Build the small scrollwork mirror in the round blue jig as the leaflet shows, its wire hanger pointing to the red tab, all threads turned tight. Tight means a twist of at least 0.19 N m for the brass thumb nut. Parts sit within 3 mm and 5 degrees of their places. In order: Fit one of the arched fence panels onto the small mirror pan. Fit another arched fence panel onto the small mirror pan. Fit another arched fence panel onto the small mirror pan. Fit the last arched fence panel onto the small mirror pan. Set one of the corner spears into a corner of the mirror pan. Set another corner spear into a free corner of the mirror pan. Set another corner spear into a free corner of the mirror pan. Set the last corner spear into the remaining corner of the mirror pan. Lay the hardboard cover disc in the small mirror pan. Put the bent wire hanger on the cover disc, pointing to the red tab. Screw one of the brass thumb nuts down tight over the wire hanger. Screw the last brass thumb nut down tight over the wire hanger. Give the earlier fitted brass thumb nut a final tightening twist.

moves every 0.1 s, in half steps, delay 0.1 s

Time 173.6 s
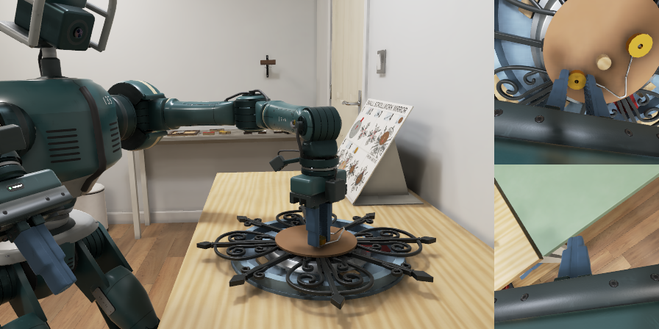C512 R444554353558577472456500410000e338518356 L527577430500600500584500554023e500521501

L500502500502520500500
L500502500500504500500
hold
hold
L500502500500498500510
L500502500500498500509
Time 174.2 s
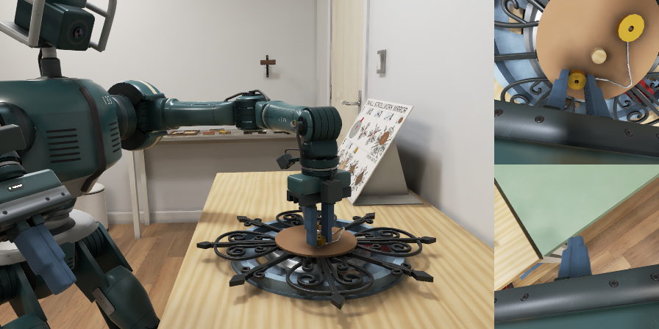C512 R444554353558577472456500410000e338518356 L527577430500600500589500546023e500521501

hold
L500500500500500500500
R502500504 L500500500500494500500
R515502519 L500500500500456500500
R531506540e541480489 L500498500500416500500e502492502
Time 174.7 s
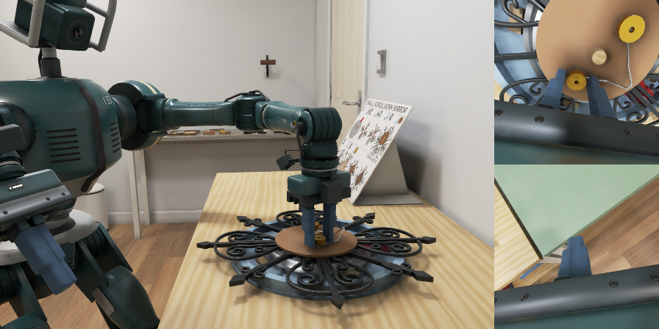C512 R445554354558577472456500410000e340518356 L527577430500600500586500551032e500521501

R552510558498498496500 L500500500500398500500
R569512569498496494500 L500500500500396500500
R574516579498496496500 L500500500500396500500
R568514583498496496500 L502500500500398500500
R561512590498496496500e608482502 L500498500498396500500
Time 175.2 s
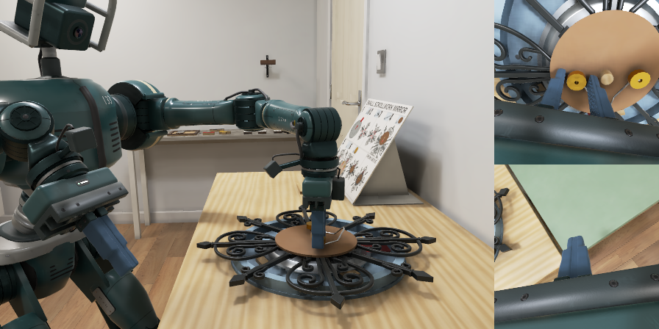C512 R461557372560575472458500409000e364512352 L527577430501600501507499600032e500520500

R555512592500496496500e607482510 L500498500498396500500
R549514597500496496500e608488518 L500500500500396500500
R541514599498496496500e606492527 L500502500500396500500
R531514604498496494500 L500500500500394500500
R528514606498496494500 L500498500500394500500
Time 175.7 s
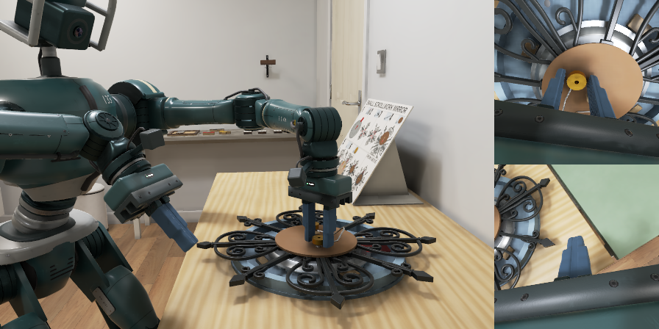C512 R474561398564572472461499408000e394509357 L527577430501600500421500561032e500520501

R535512600500496496500e600504549 L500498498500396500500
R547514597500496496500e601506561 L500500500500396500500
R553514594498496496500e595508569 L500502502500396500500
R555516596498496496500e590512578 L500502500500394500500
R553516592500496494500e576514577 L500500500500396500500
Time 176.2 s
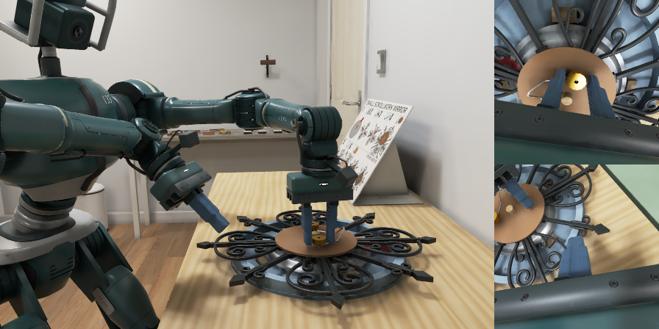C512 R486565425568569473464499407000e421511375 L527577430500600500405500468032e499520500

R550518589500496494500 L500498500500396500500
R539522569 L500500500500394500500
R525524544500498498500 L500500500500394500500
R514516521500498498500 L500500500500394500500
L500500500500396500500
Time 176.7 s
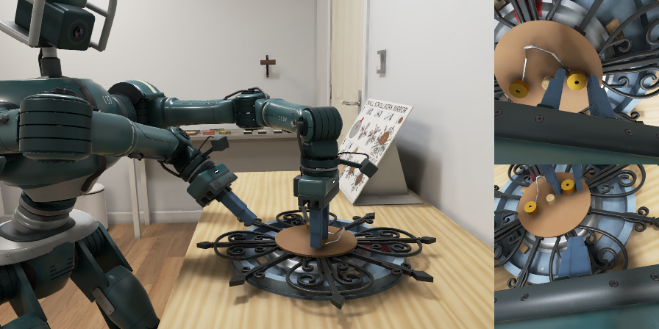C512 R497570443570566474466500406000e432516389 L527577430500600500475500403032e500520501

L500500500500396500500
L500500500500396500500
L498500500500396500500
L500500500500394500500
L500500500500394500500
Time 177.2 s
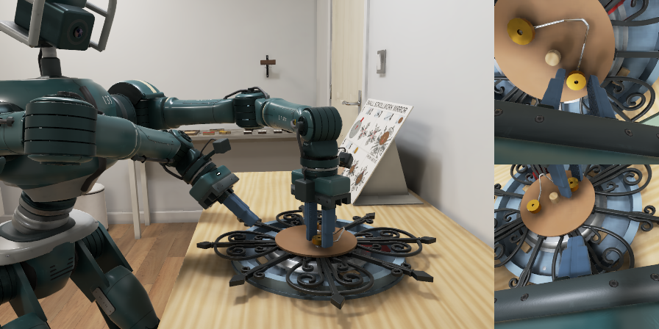C512 R497571443571566475467500406000e432516389 L527577430500600500567500426032e500519501

L500500500500398500500e500492498
L500500500500396500500
L500500500500404500500
L500500500500438500500
hold
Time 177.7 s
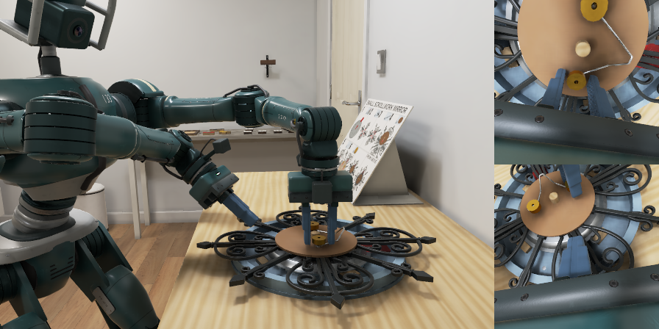C512 R497571443571566475467500406000e432516389 L527577430501600500600499508032e499518501

hold
hold
L500500500500500500468
hold
hold
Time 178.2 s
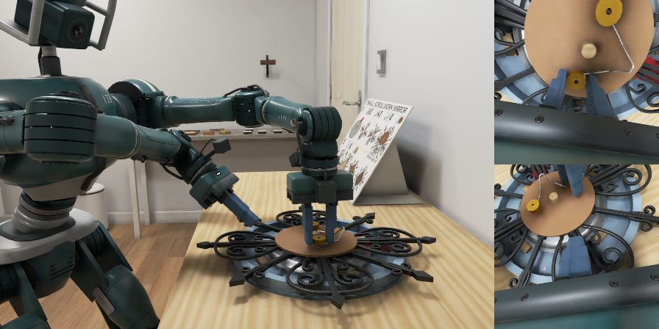C512 R497570443571566475467500406000e432516389 L527577430501600500599499513025e499518501

hold
R504506498 L500500500500524500500
R510516495 L500500500500566500500
R514524495 L500500500500596500500
R514526495 L500500500500602500500
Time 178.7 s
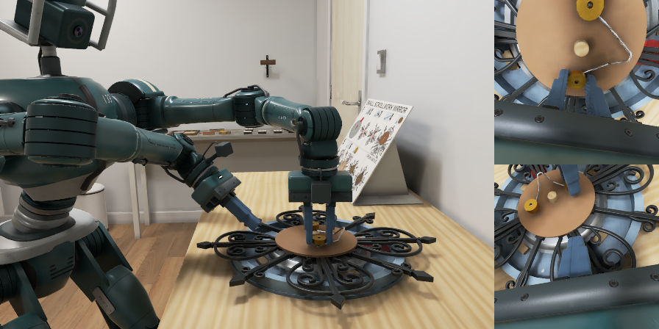C512 R499573442571566475466500406000e433518389 L527577430501600500595499470025e500518501

R510524495 L500500500500604500500
R506520498 L500500500500606500500
R504514500 L500500500500606500500
R502510500 L500500500500604500500
R500508500 L500500500500604500500
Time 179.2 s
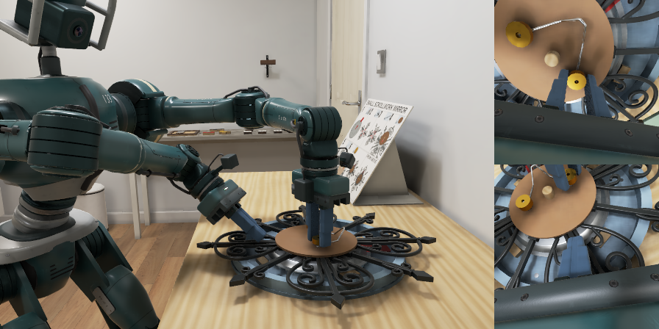C512 R500578442571566475466500406000e433521389 L527577430500600500528500404025e500519501

R500510500 L500500500500604500500
L500500500500606500500
R500510498 L500500500500604500500
L500500500500604500500
L500500500500604500500
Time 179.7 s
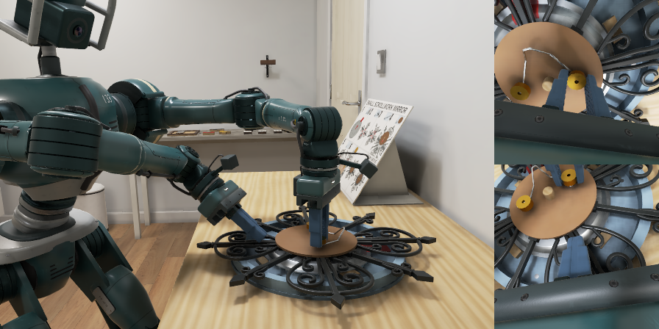C512 R501578442572565475467500406000e433521389 L527577430500600500435500424025e500520501

L500500500500604500500
L500500500500604498500
L500500500500604498500
L500500500500604500500
L500500500502606500500
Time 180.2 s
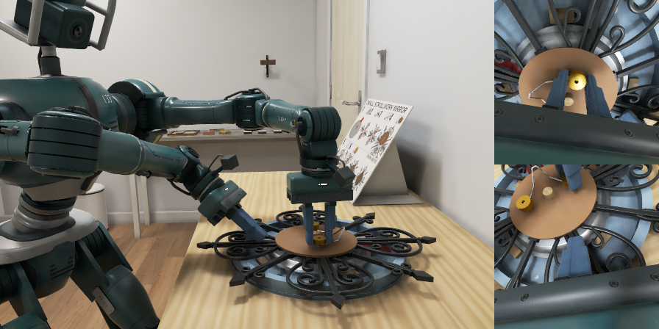C512 R501578442572565475467500406000e433521389 L527577430501600500401501511025e500520501

L500500500502606500500
L500500500500604500500
L500500500500604500500
L500500500500604500500
L500500500500606500500
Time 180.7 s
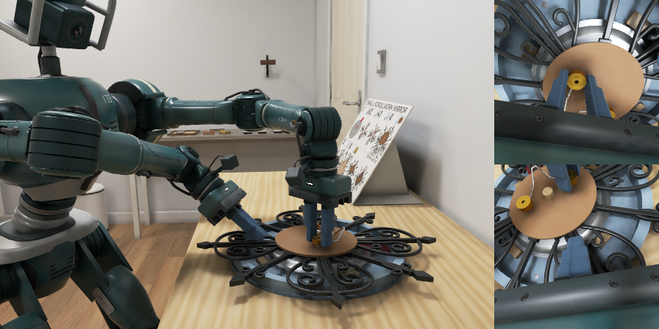C512 R501578442572565475467500406000e433521389 L527577430501600500455500589025e500521501

L500500500500606500500
L500500500500604500500
L500500500502604500500
L500500500502606500500
L500500500500606500500
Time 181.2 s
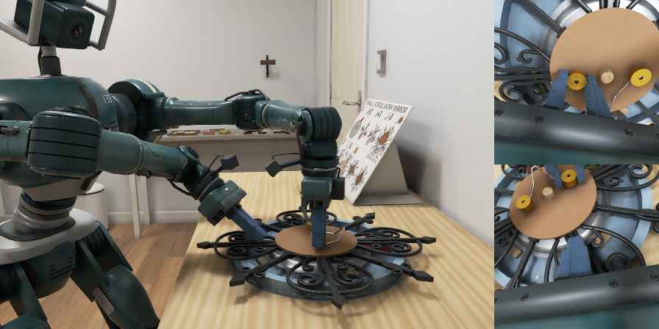C512 R501578442572565475467500406000e433521389 L527577430501600500550500587025e500521501

L500500500500604500500
L500500500500582500510
L500500500500538500508
L500500500500510500500
hold
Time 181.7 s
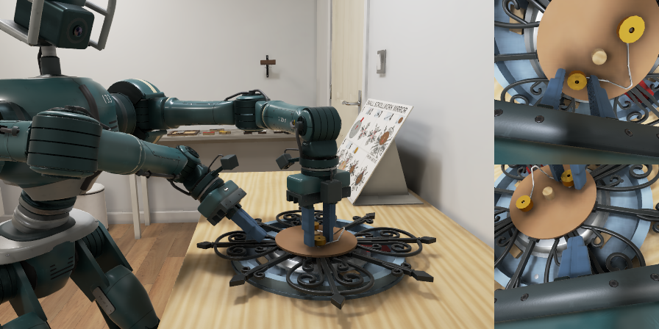C512 R501578442572565475467500406000e433521389 L526577430500600500589500546033e500521501

L502502500500476500500
L502502500500434500500
L502502500500404500500
L500500500500396500500
L500500500500396500500
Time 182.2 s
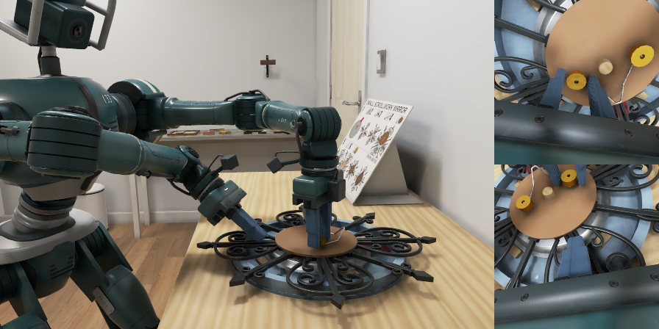C512 R501578442572565475467500406000e433521389 L527577430501600500545500589033e500521501

L500500498500396500500e498492498
L502500498500394500500
L502500500500396500500
L500500500498396500500
L500502500498396500500
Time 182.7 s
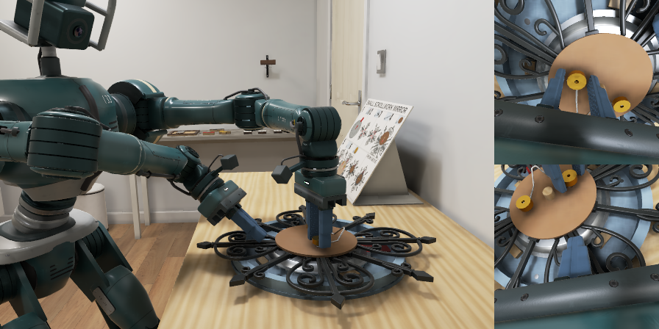C512 R501578442572565475467500406000e433521389 L526577430501600500451500587033e500520501

L502502500500394500500
L500500500500396502500
L500500500500396500500
L502500500500394500500
L502502498498394500500
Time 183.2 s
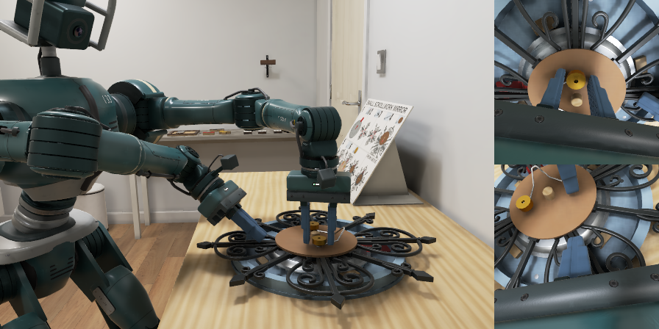C512 R501578442572565475467500406000e433521389 L527577430501600500400501507033e499520500

L500502500498396500500
L500500500500396500500
L500500500500396500500
L500500500500396500500
L502502500500396500500
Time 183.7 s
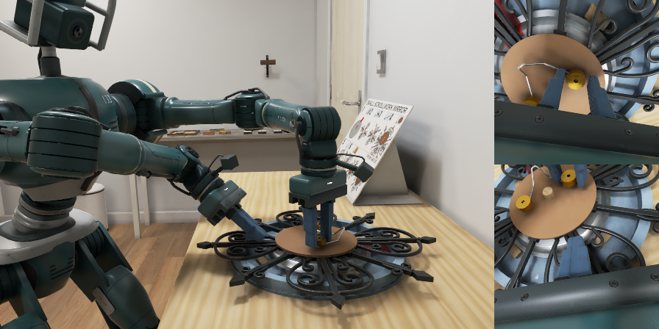C512 R501578442572565475467500406000e433521389 L526577430501600500439500421033e500520501

L502502500500394500500
L500502500500396500500e500494498
L500500500500396500500
L500500500500396500500
L500502500500396502500
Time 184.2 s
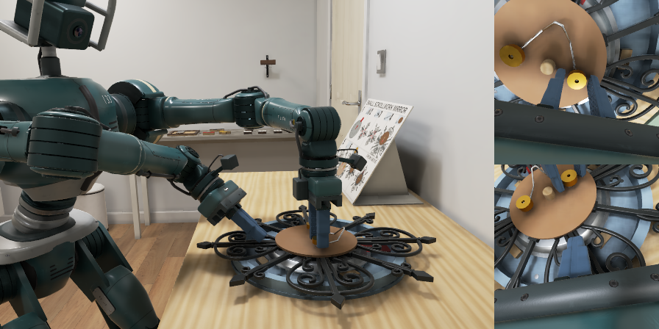C512 R501578442572565475467500406000e433521389 L526577430501600500533500406033e500519501

L500502500500396502500
L500502498500396500500
L502500498500394500500
L502500500500394500500
L500500502500396500500
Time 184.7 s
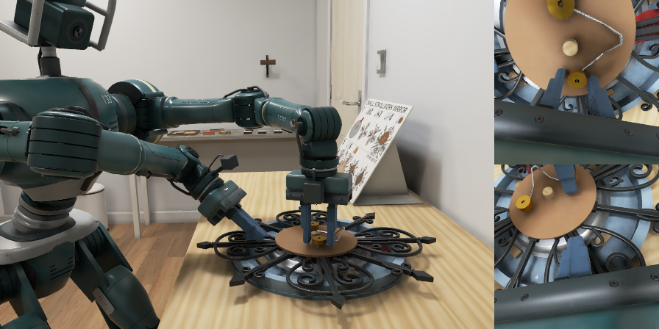C512 R501578442572565475467500406000e433521389 L526577430500600500597500476033e499519500

L500502500500420500500
L502502500500460500500
hold
hold
L500500500
L500500500500500500467
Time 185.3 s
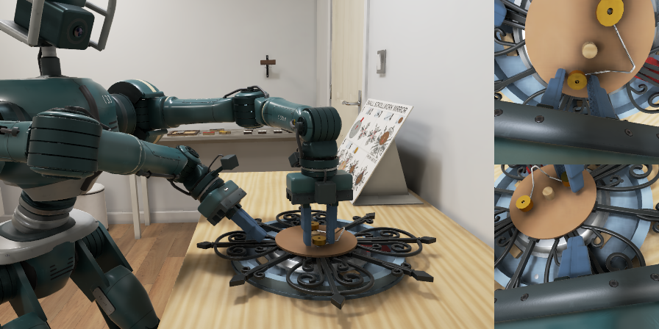C512 R501578442572565475467500406000e433521389 L526577430501600500599499512033e499519500

hold
hold
hold
hold
hold
L500502498500524500500
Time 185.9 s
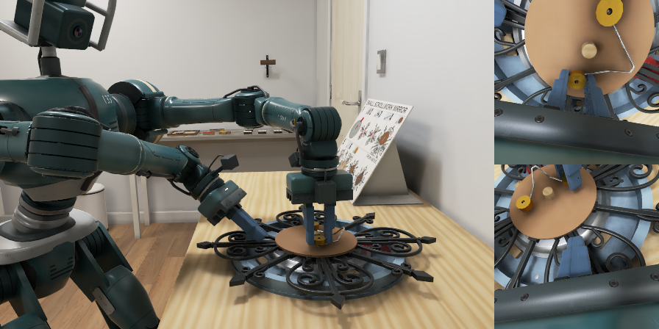C512 R501578442572565475467500406000e433521389 L527577430501600500599499513023e499519501

L500502498500566500500
L500502498500596500500
L500502498500604500500
L500502498500604500500
L500502498500606500500
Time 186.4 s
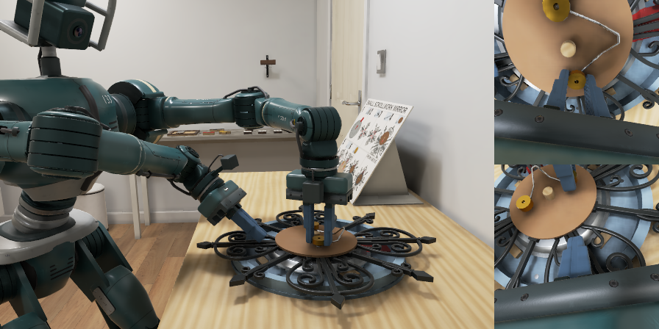C512 R501578442572565475467500406000e433521389 L527577430501600500577499436023e500519501

L500502498500604500500
L500502498500604500500
L500502498500604500500
L500502500500608500500
L500502500500606500500
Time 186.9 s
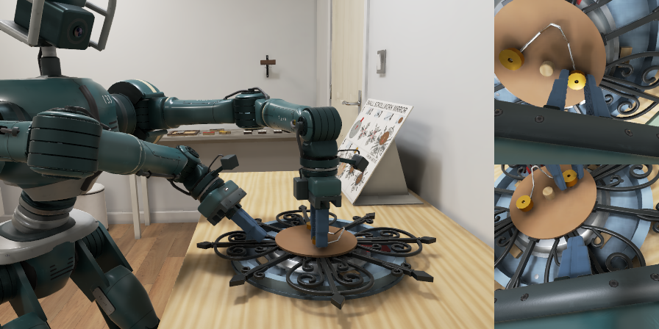C512 R501578442572565475467500406000e433521389 L527577430500600500489500401023e500520501

L500502498502606500500
L500502498500604500500
L500502498500604500500
L500500500500606500500
L500500500500606500500
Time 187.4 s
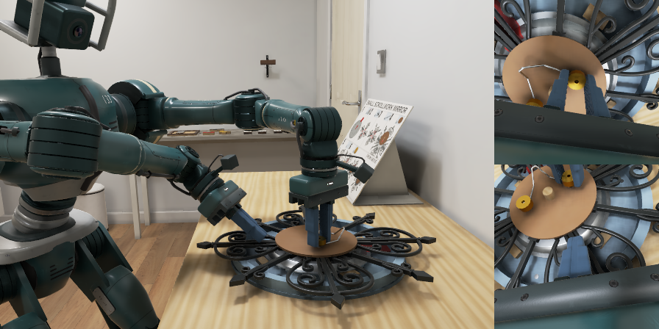C512 R501578442572565475467500406000e433521389 L527577430501600500411501455023e500520501

L500500500500604500500
L500500500500604500500
L500500500500604500500
L500500500500604500500
L500500500500604500500
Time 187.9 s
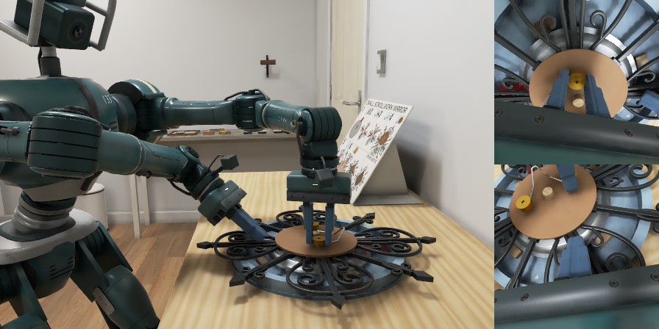C512 R501578442572565475467500406000e433521389 L527577430500600500413500549023e500521501

L500500500500606500500
L500500500500606500500
L500500500500604500500
L500500500500604500500
L500500500500604500500
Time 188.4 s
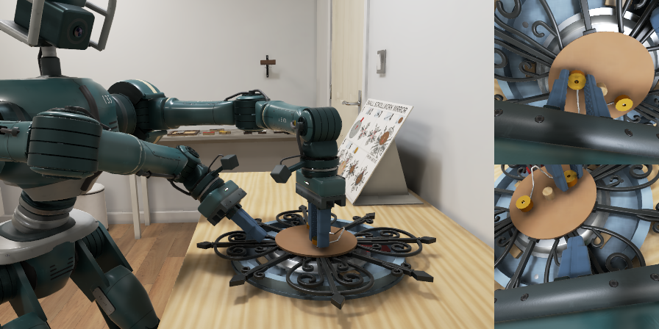C512 R501578442572565475467500406000e433521389 L527577430500600500493500600023e500521501

L500500498500606500500
L500500498500604500500
L500500498500604500500
L500500500500604500500
L500500500500582500510
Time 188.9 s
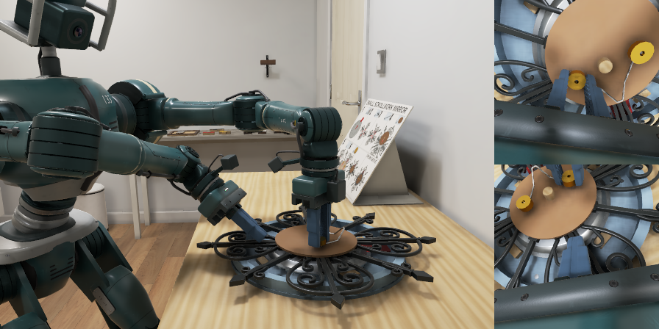C512 R501578442572565475467500406000e433521389 L527577430500600500580500560023e500521501

L500500500500538500509
L500502500500510498500
L502502500
L502502500500476500500
L502500500500434502500e498494498
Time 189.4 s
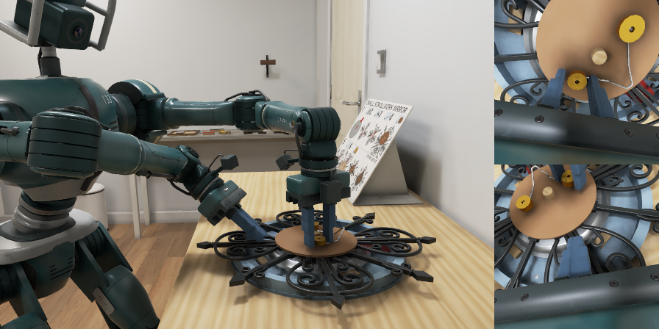C512 R501578442572565475467500406000e433521389 L527577430501600500586499552032e500521501

L500500500500406500500
L500500500500394500500
L500502500500394500500
L502502500500396500500
L502502500500396500500
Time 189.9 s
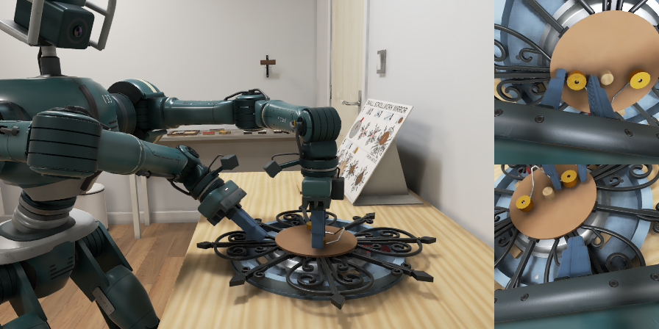C512 R501578442572565475466500406000e433521389 L526577430501600500508500600032e500521500

L502502500498394500500
L500500500498396500500
L500500500500396500500
L500500500500396500500
L502502498500396500500
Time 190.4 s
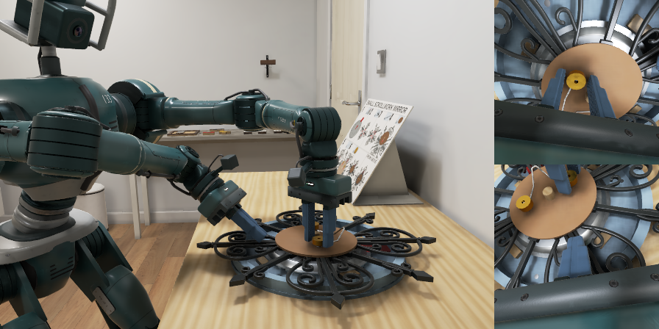C512 R501578442572565475467500406000e433521389 L526577430501600500421500562032e500521501

L502502500500396500500
L500502500500396500500
L500500500500394500500
L502500500498396500500e500490502
L502500500498396500500
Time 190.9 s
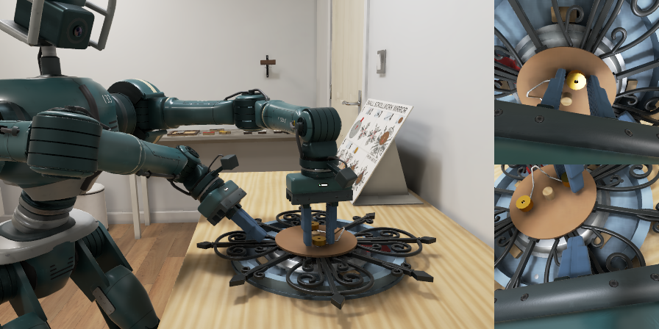C512 R501578442572565475467500406000e433521389 L527577430501600500405501468032e500520501

L500500500500396500500
L500500500500396500500
L500500500500396500500
L502502500500396500500
L502502498500396500500
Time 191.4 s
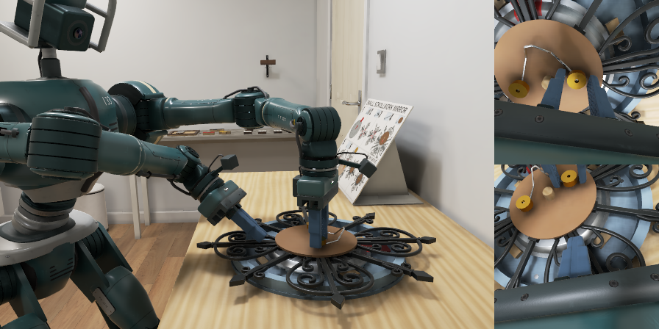C512 R501578442572565475467500406000e433521389 L527577430501600500474500403032e500519501

L500500498500394500500
L500500500500396500500
L500502502500396500500
L502502500498396500500
L502500500498394500500
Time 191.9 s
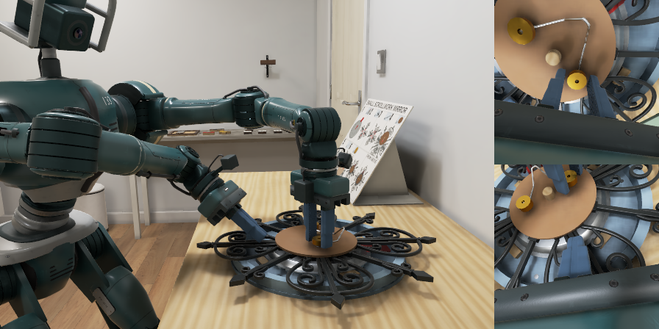C512 R501578442572565475466500406000e433521389 L527577430501600500567499426032e499519501

L500500500500396502500
L500500500500396502500
L500502498500396500500
L500502500500418500500
L500500500500462500500
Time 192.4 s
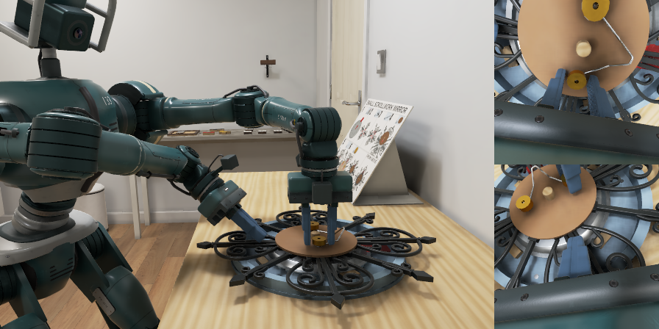C512 R501578442572565475466500406000e433521389 L526577430501600500600499508032e499518500

L502500500500490500500
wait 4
L500502500
hold
hold
hold
L502502500500500500468
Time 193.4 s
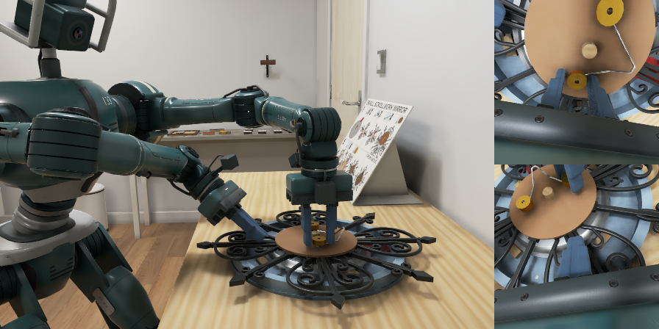C512 R501578442572565475466500406000e433521389 L527577430501600500599499512032e499518501

hold
hold
hold
L500500498500524500500
L500500498500566500500
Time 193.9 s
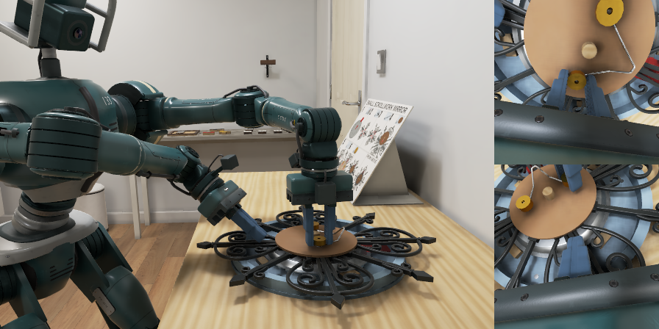C512 R501578442572565475466500406000e433521389 L527577430501600500600499510025e499519500

L500500500500594500500
L500500500500602500500
L500500500500604500500
L500500498500604500500
L502500498500604500500
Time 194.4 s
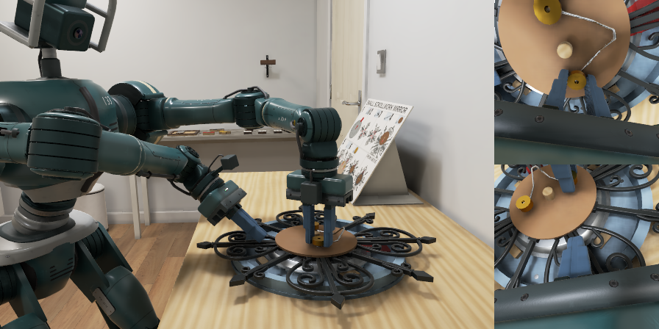C512 R501578442572565475467500406000e433521389 L527577430501600500570499429025e500519501

L502500498500606500500
L502500500500604500500
L502500500500604500500
L502500500500604498500
L502500498500604498500
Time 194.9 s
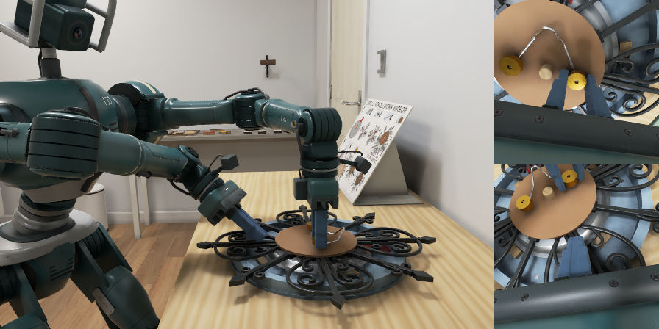C512 R501578442572565475466500406000e433521389 L527577430500600500470500405025e500520501

L502500498500606500500
L500500498502606500500
L502500498500604500500
L502500498500604500500
L502500498500604500500
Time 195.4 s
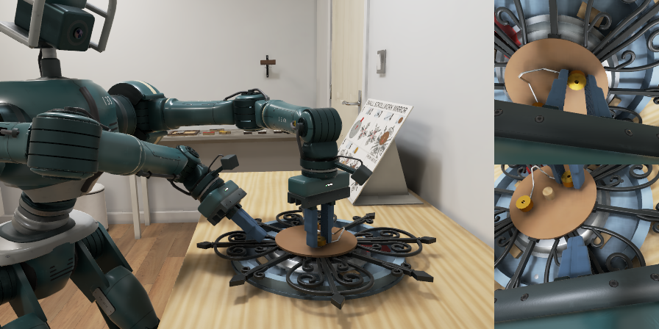C512 R501578442572565475467500406000e433521389 L527577430500600500407500463025e499521500

L500500498500606500500
L500500498500606500500
L500500498500604500500
L500500498500604500500
L500500498500604500500e500496500
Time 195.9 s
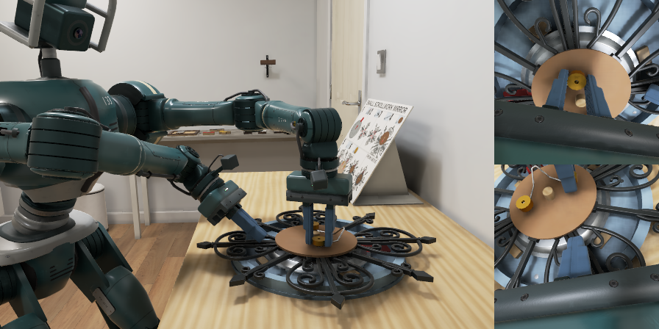C512 R501578442572565475467500406000e433521389 L527578430501600501418500558025e499521500

L500500498500604500500
L500500498500606500500
L500500498500606500500
L500500498500604500500
L500500498500606500500
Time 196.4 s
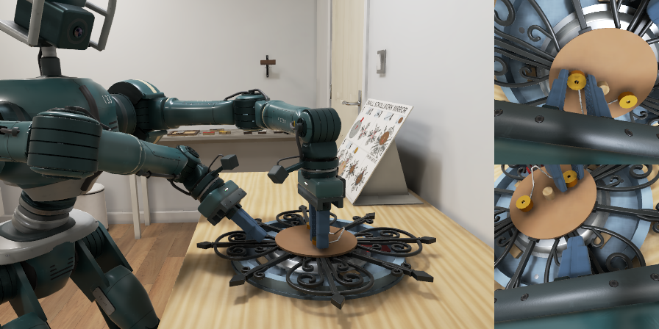C512 R501578442572565475466500406000e433521389 L527578430501600500503500600025e500521501

L500500498500604500500
L500500498500606500500
L500500500500606500500
L500500500502582500510
L500500498502538500508
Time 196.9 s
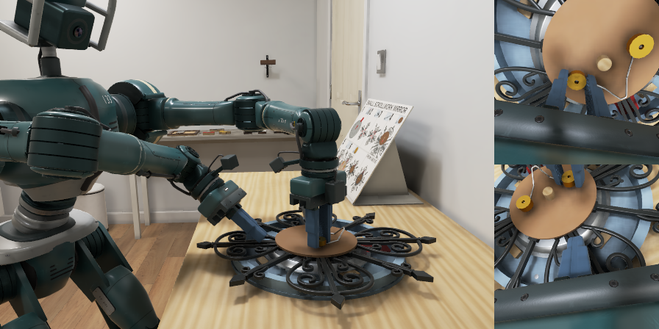C512 R501578442572565475466500406000e433521389 L527578430501600500584500554025e500521501

hold
L502502500
L502502502500476500500
L502502502500434500500
L502502500500406500500
